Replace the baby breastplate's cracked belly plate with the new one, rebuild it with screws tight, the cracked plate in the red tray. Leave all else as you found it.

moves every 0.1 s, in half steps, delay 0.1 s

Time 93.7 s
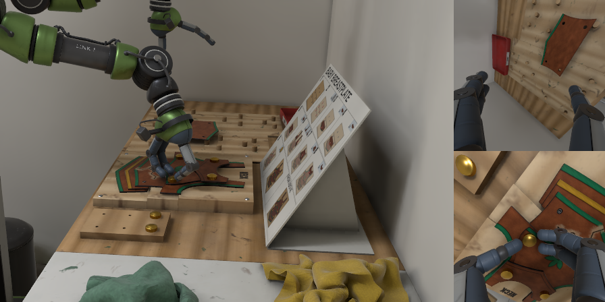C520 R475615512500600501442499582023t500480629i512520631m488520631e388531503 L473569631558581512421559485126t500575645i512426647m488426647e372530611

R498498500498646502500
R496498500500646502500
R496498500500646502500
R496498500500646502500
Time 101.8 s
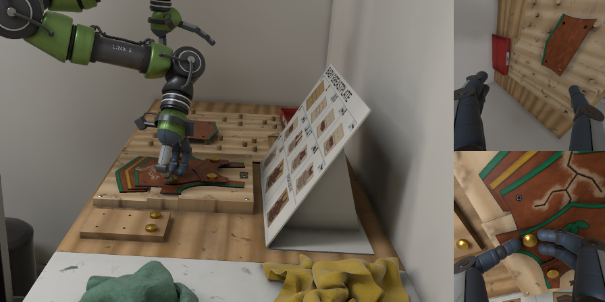C520 R475615512501600501554499584024t500479630i512520631m488520630e403530507 L473570631558581512421559485126t500575645i512426647m488426647e372530611

R496498500502646500500
R496498500504646496500
R498498500504646498500
R498498500502646502500
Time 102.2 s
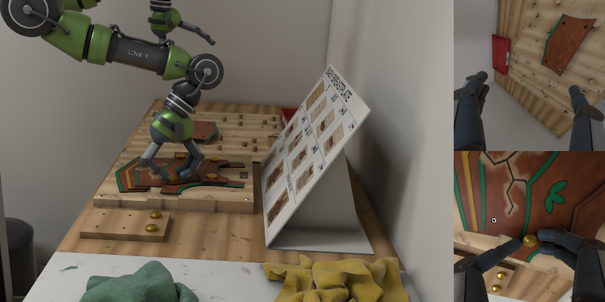C520 R474615512503600501596497527024t500479630i512520631m488520630e409529506 L473570631558581512421559485126t500575645i512426647m488426647e372530611

R500498500502646506500
R498498500500646506500
R498498500502646504500
R498498502502646502500
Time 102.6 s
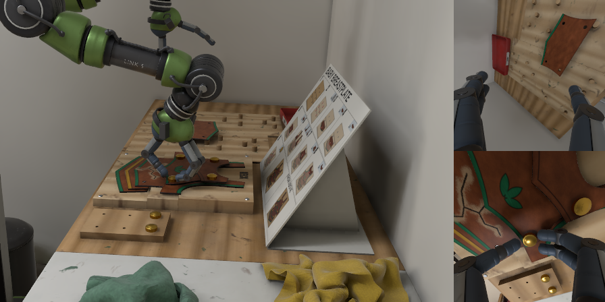C520 R475615512501600499584499446024t500479630i512520631m488520630e408529503 L473570631558581512421559485126t500575645i512426647m488426647e372530611

R498498502502646500500
R498498502500646500500
R498498500500646500500
R498500500500646500500
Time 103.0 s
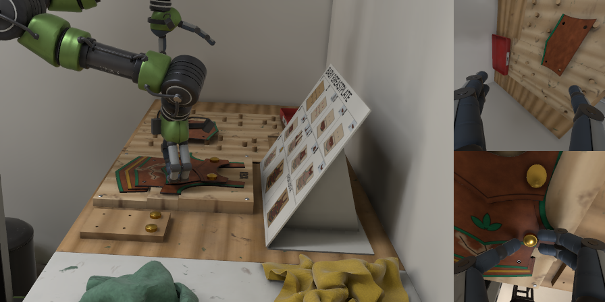C520 R475615513500600499515499401024t500479630i512520631m488520630e396531503 L473569631558581512421559485126t500575645i512426647m488426647e372530611

R500500500502646498500
R500500500500644498500
R498502498500634498500
R498504498500622498500
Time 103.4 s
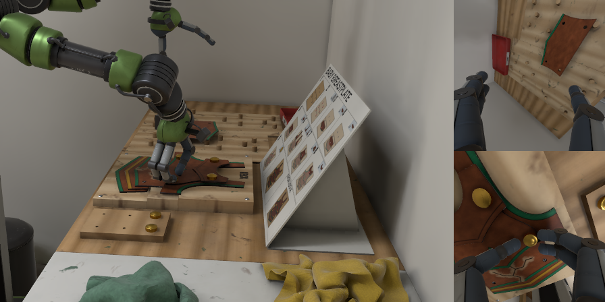C520 R475615512498600500438499422024t500479630i512520631m488520630e384531504 L473569631558581512421559485126t500575645i512426647m488426647e372530611

R498506500500602496500
R498504500500568496500
R500500502
hold
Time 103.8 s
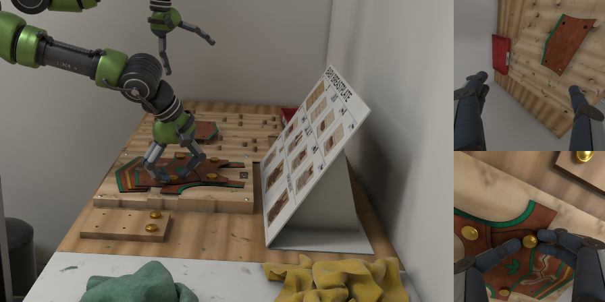C520 R475616512500600500409500459024t500479630i512520631m488520630e378530503 L473570631558581512421559485126t500575645i512426647m488426647e372530611

hold
hold
R498500498t500502500i500498500m500499500
R498500498500496500500t500505500i500495500m500495500
R498500498500494500500t500505500
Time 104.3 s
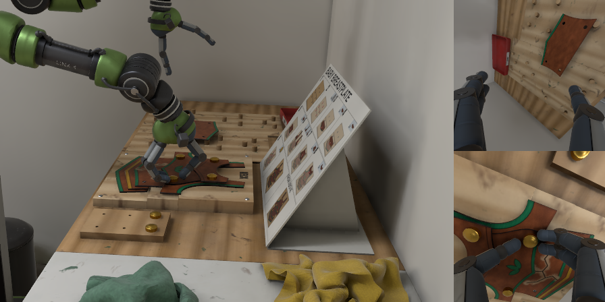C520 R475616512500600500409500458018t500482630i512517631m488518630e378530503 L473570631558581512421559485126t500575645i512426647m488426647e372530611

R498500500500490500500t500505500i500495500m500495500
R498498500500476500500t500505500i500495500m500495500
R498498500500454500500t500500499i500499500m500498501
R496498500500418500500t500503498i500498499m500499499
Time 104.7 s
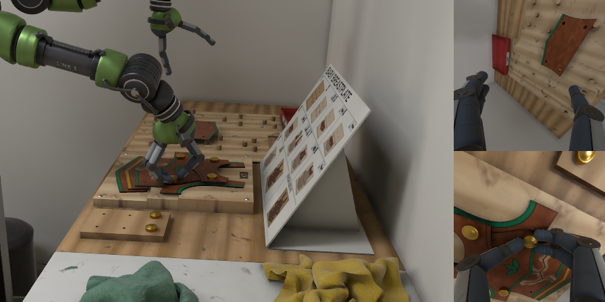C520 R475616512500600500417500444014t500483630i512515631m488515631e379531503 L473570631558581512421559485126t500575645i512426647m488426647e372530611

R498500500500388500500t500505497i500497498m500498498
R498498502500366500500
R498498502502358500500
R498498500502354500500i500497498
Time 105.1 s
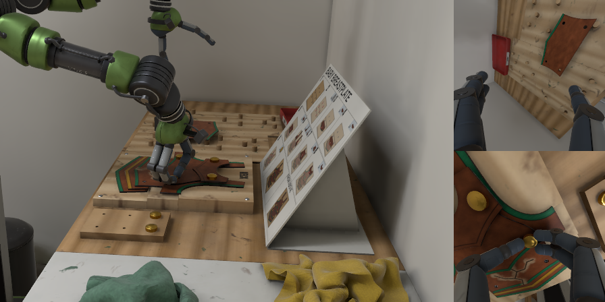C520 R475616513500600499468499405013t500485629i512515631m488515630e388531504 L473570631558581512421559485126t500575645i512426647m488426647e372530611

R498498500502354500500t500505497i500496497m500497498
R496498500502354500500i500495497m500496498
R496498500500354502500
R496498498500354502500
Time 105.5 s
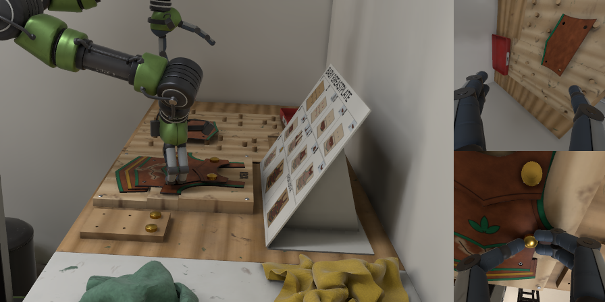C520 R475616512501600500549499413013t500485629i512515631m488515630e402530503 L473570631558581512421559485126t500575645i512426647m488426647e372530611

R498498498500354502500
R498498498500356500500
R498498498500356498500
R498498498500356500500
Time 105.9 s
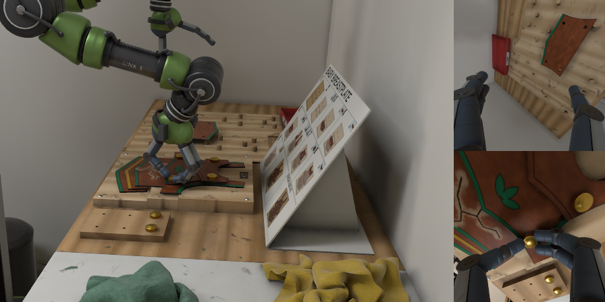C520 R475616512502600500598499478013t500485629i512515630m488515630e410529504 L473570631558581512421559485126t500575645i512426647m488426647e372530611

R498498498498354502500
R498498498498354502500
R498498498498354502500
R498498498498356502500
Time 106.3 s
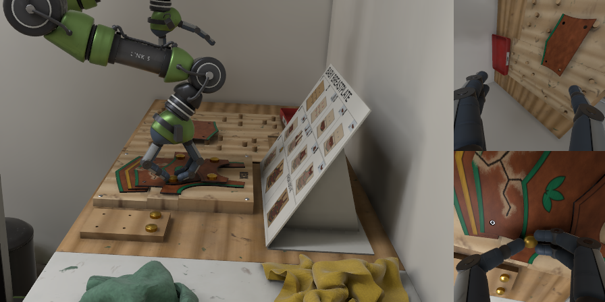C520 R475616512501600501582499558013t500485629i512515631m488515630e409529507 L473570631558581512421559485126t500575645i512426647m488426647e372530611

R500498498498354500500
R498498498498354500500
R500500500498354500500
R500500500498356500500
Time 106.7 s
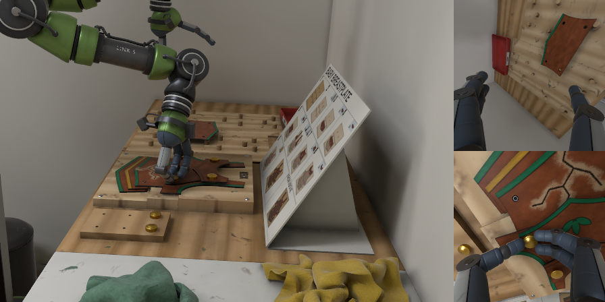C520 R475616512499600500501500600013t500485629i512515631m488515630e399531506 L473570631558581512421559485126t500575645i512426647m488426647e372530611

R500500500500356500500
R498500500500354500500
R498500500500356498500
R498500500500366498500
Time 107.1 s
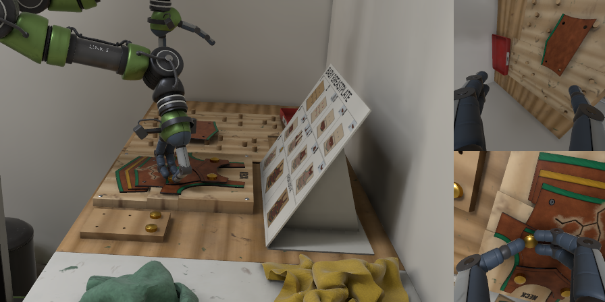C520 R475616512499600500427499568013t500485629i512515630m488515630e386531502 L473570631558581512421559485126t500575645i512426647m488426647e372530611

R496500500502376498500
R496500500502400498500
R498500500502438498500
hold
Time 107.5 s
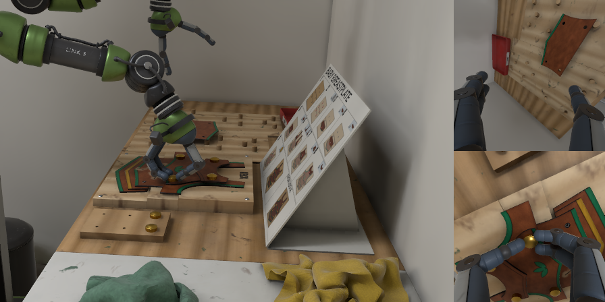C520 R475616512499600500403499523013t500485629i512515630m488515630e379530501 L473570631558581512421559485126t500575645i512426647m488426647e372530611

hold
Rt500504499
hold
hold
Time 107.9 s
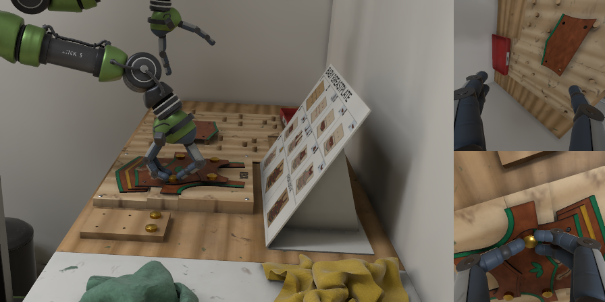C520 R475616512499600500402499520013t500485629i512515630m488515630e378530501 L473570631558581512421559485126t500575645i512426647m488426647e372530611

hold
Rt500502499i500497499m500498499
R498498498500504500500t500501500i500499500m500499500
R498496498500520500500t500499500i500501500m500501500
R498494498500544500500t500497500i500503500m500503500
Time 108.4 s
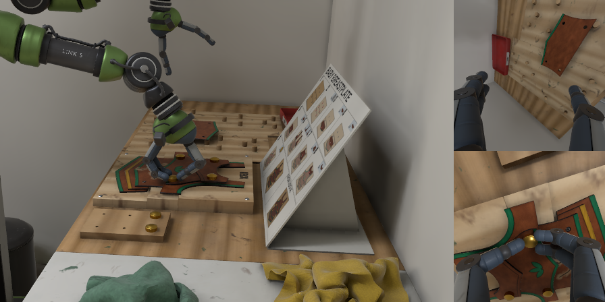C520 R475616512499600500403499523014t500484629i512515631m488515631e379530501 L473570631558581512421559485126t500575645i512426647m488426647e372530611

R498494500500578500500t500496500i500505500m500504500
R498496498500608500500t500496500i500504500
R500496498498630498500
R500496498498642498500
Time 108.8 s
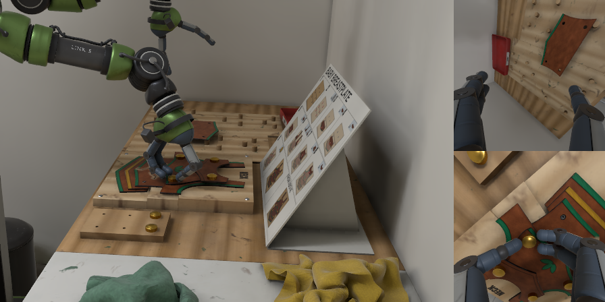C520 R475615512499600501428499569022t500480629i512520631m488519631e384531502 L473569631558581512421559485126t500575645i512426647m488426647e372530611

R500498500498646498500t500499500m500501500
R498498500498648500500
R498498500498646502500
R498498500500646502500
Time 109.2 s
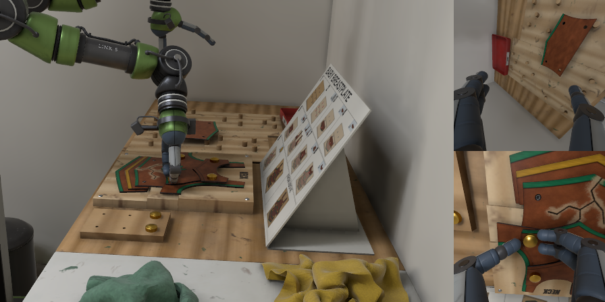C520 R475615512501600500514500599024t500479630i512520631m488520631e397531506 L473570631558581512421559485126t500575645i512426647m488426647e372530611

R496498500500646502500
R496498500500646502500
R496498500502646500500
R498498500504646496500
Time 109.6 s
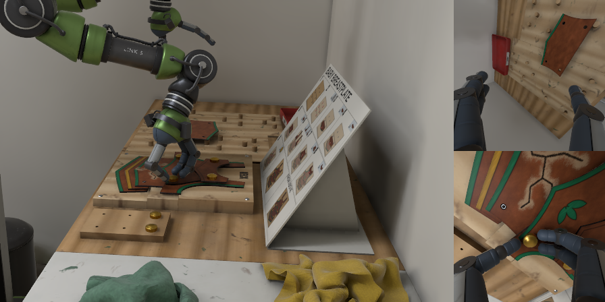C520 R475615512501600500583499555024t500479630i512520631m488520631e408529507 L473570631558581512421559485126t500575645i512426647m488426647e372530611

R498498500504646498500
R498498500502646502500
R498498500502646506500
R498500500502646506500
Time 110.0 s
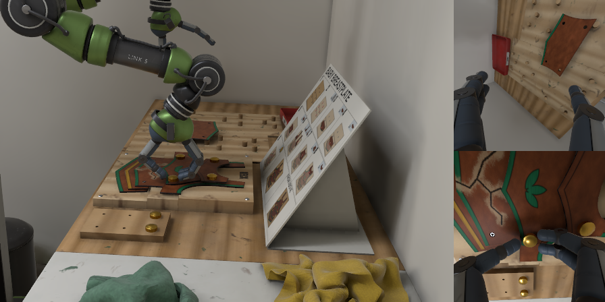C520 R475615512502600500599498485024t500479630i512520631m488520631e410529505 L473569631558581512421559485126t500575645i512426647m488426647e372530611

R498500502502646504500
R498500502500646502500
R498498502500646500500
R498498500500646500500
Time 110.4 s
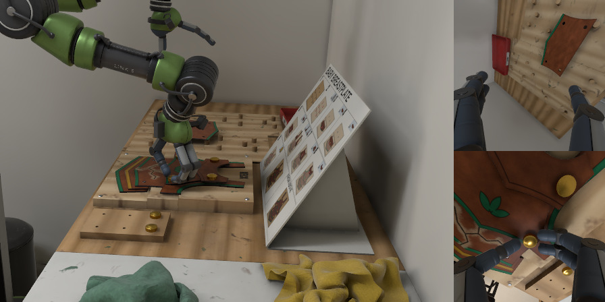C520 R475616512500600499555499416024t500479630i512520631m488520631e403530503 L473570631558581512421559485126t500575645i512426647m488426647e372530611

R498498500502646498500
R498498500502646498500
R500498500500646498500
R500500500500644498500
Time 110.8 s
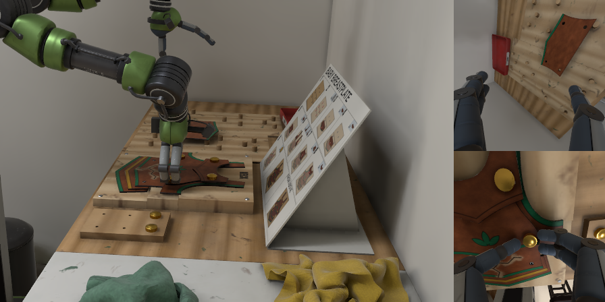C520 R475615512499600499474499404024t500479630i512520631m488520631e389531503 L473569631558581512421559485126t500575645i512426647m488426647e372530611

R498502500500634498500
R498504498500622498500
R498506498500602498500
R500504500500568498500
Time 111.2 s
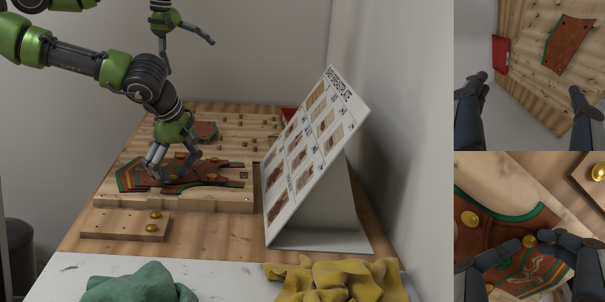C520 R475616512499600500416499446024t500479630i512520631m488520631e380531504 L473570631558581512421559485126t500575645i512426647m488426647e372530611

hold
hold
hold
hold
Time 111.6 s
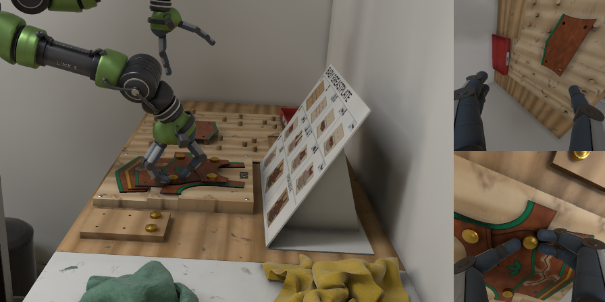C520 R475616512500600500409500459024t500479630i512520631m488520631e378530503 L473570631558581512421559485126t500575645i512426647m488426647e372530611

R496500500t500502500i500498500m500498500
R496502500500498498500t500502499i500498499
Rt500508496i500494497m500494497
R496502500500496498500t500514492i500490495m500490495
R498500500500494500500t500517490i500487494m500487494
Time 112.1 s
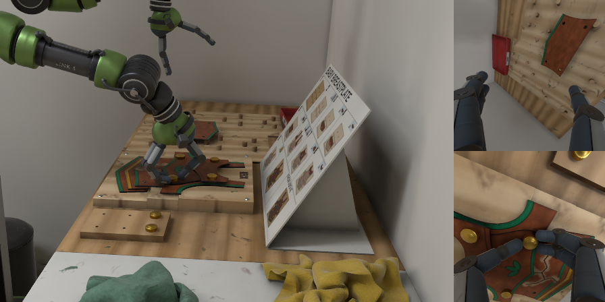C520 R475617512500600500409500458014t500485627i512516629m488515629e378530503 L473570631558581512421559485126t500575645i512426647m488426647e372530611

R498498500500490500500t500513491
R500498500500476500500t500512493i500487494m500488494
R500500500500454500500t500511494i500487494m500488494
R500498500500420500500t500510495i500488495m500489495
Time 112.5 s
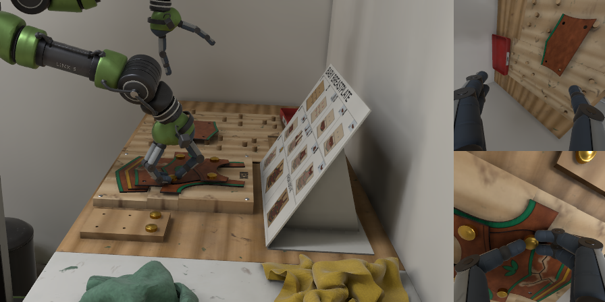C520 R475617512500600499415499447012t500486626i512516629m488515629e379531503 L473570631558581512421559485126t500575645i512426647m488426647e372530611

R500498500500388500500m500490495
R500498500502366500500t500509495i500489495
R498498502504356500500t500508496i500490496m500491496
R498498502504354500500i500491496m500492496
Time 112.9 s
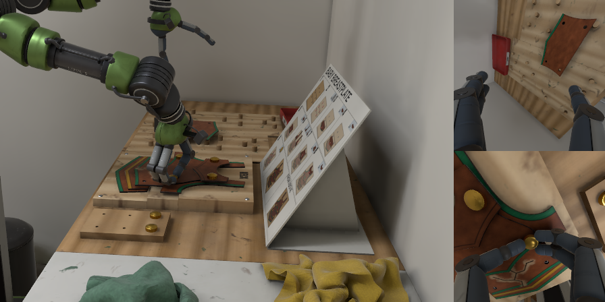C520 R475617512500600499468499405012t500486627i512516630m488515630e388531504 L473570631558581512421559485126t500575645i512426647m488426647e372530611

R498500502502354500500t500507497
R496500502502354500500m500493496
R496498502500354502500t500506498i500492496
R496498500500354502500
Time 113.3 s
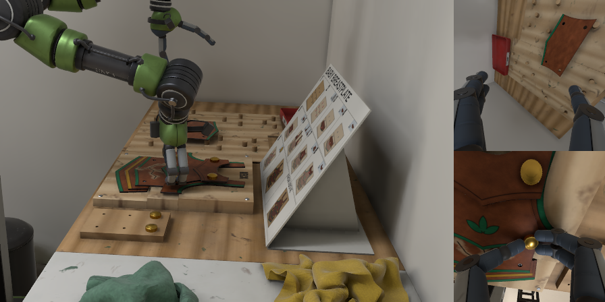C520 R475617512502600500558499419013t500485627i512516630m488515630e402530503 L473569631558581512421559485126t500575645i512426647m488426647e372530611

R496498500500354504500t500506498
R496500500498354502500m500494497
R496500498498354502500t500505497i500493496
R496498498498354500500t500505497m500495497
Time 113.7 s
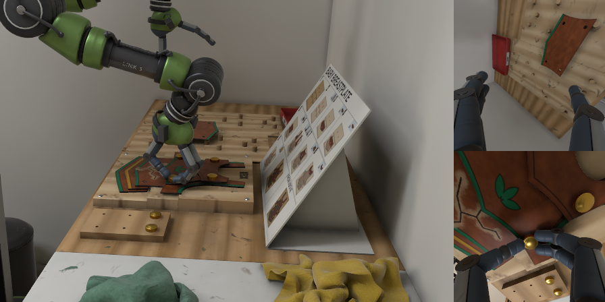C520 R475617512501600501598499478013t500485628i512515630m488515630e411529504 L473570631558581512421559485126t500575645i512426647m488426647e372530611

R496498498498354502500i500494497
R498498498498354502500t500505498
R498498498498354502500
R498498498498354500500
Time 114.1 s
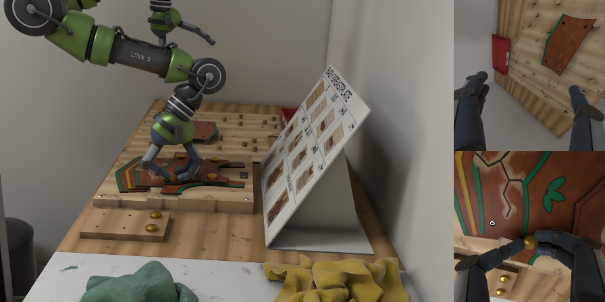C520 R475617512500600501581499558013t500485628i512515630m488515630e410529507 L473570631558581512421559485126t500575645i512426647m488426647e372530611

R500498498498354500500
R498500500498356500500
R500498500498356500500
R498498500498356500500
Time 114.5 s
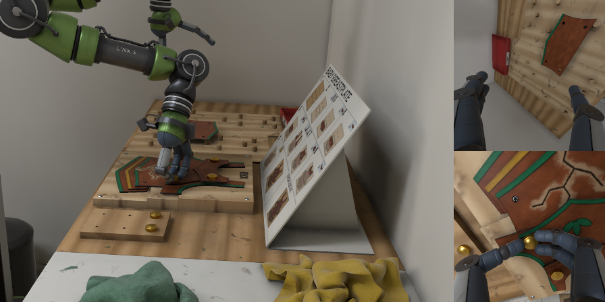C520 R475617512499600501512500599013t500485628i512515630m488515630e399531506 L473570631558581512421559485126t500575645i512426647m488426647e372530611

R500498500500354498500
R498498500500354498500t500506498i500492496m500494497
R498498500500356498500
R498500500500366498500
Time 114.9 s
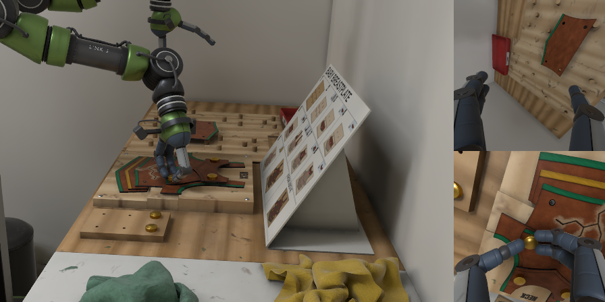C520 R475616512499600500434499575013t500485628i512515630m488515630e386531502 L473570631558581512421559485126t500575645i512426647m488426647e372530611

R496500502502376498500
R498500502502402498500
R498496500502438498500t500505498i500493497
R500494500i500494497m500495498
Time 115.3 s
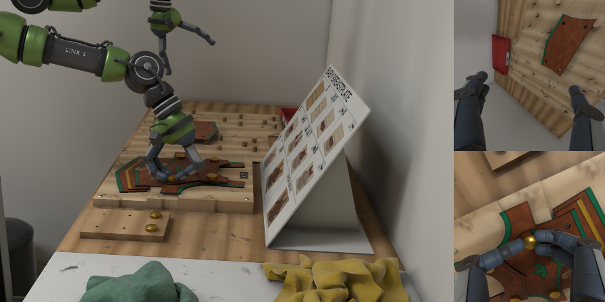C520 R475616512499600499403499523013t500485628i512515630m488515630e379530501 L473570631558581512421559485126t500575645i512426647m488426647e372530611

R498490500
R498488500
R498488500t500504499
R498488500m500496498
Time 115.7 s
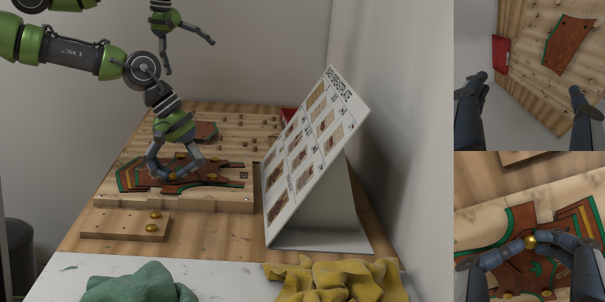C520 R475615512500600499402500520013t500485628i512515630m488515630e378530501 L473570631558581512421559485126t500575645i512426647m488426647e372530611

R498490500
R498492500i500495497
Rt500504499
Rt500503499m500497498
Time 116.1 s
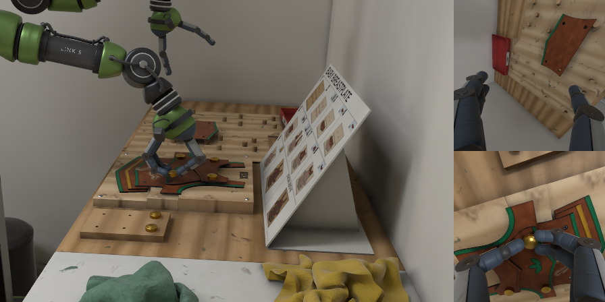C520 R475614512500600500402500520014t500484629i512515630m488515630e377530501 L473570631558581512421559485126t500575645i512426647m488426647e372530611

hold
Ri500496497
hold
hold
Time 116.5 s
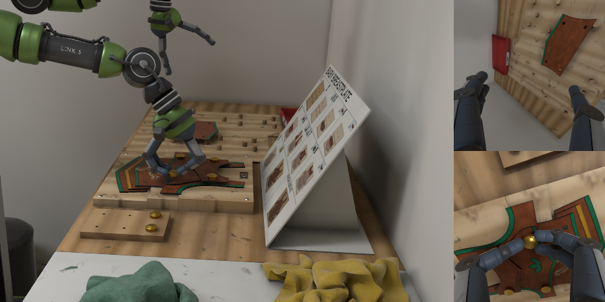C520 R475614512500600500402500520014t500484629i512515630m488515630e377530501 L473570631558581512421559485126t500575645i512426647m488426647e372530611

R498496500
R498494500
R498490498
R498486498
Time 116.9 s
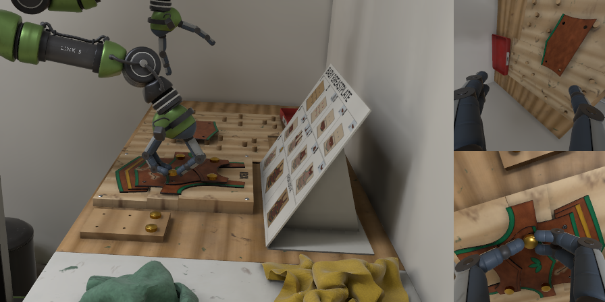C520 R475613512500600500402500520014t500484629i512515630m488515630e377530501 L473570631558581512421559485126t500575645i512426647m488426647e372530611

R495484490500504498500
R491484480500508498500
R481490457500516500500
R472494434500524500500
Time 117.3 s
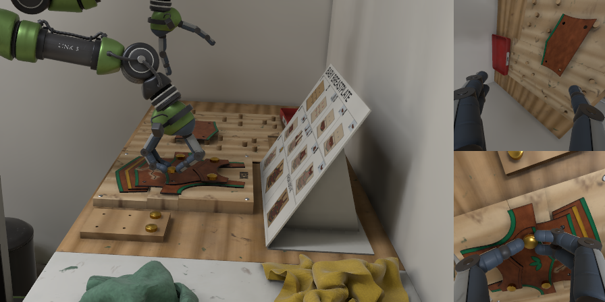C520 R474611509500600500403500524014t500484629i512515630m488515630e375530501 L473570631558581512421559485126t500575645i512426647m488426647e372530611

R463496410500534500500
R458498396500540500500
R455498388500542500500
R455500386500542500500t500504498i500495498
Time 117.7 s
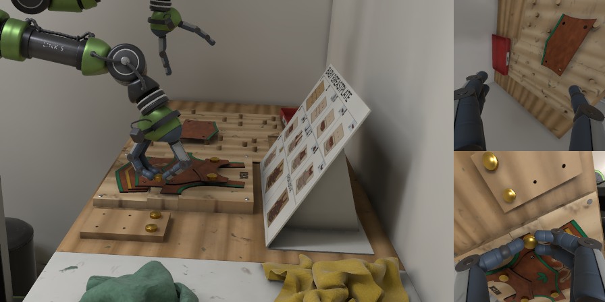C520 R468610493500600501410500543014t500484629i512515630m488515630e370529504 L473569631558581512421559485126t500575645i512426647m488426647e372530611

R453500387498542500500
R455500388498542500500
R460504400498538500500
R465510416498532500500
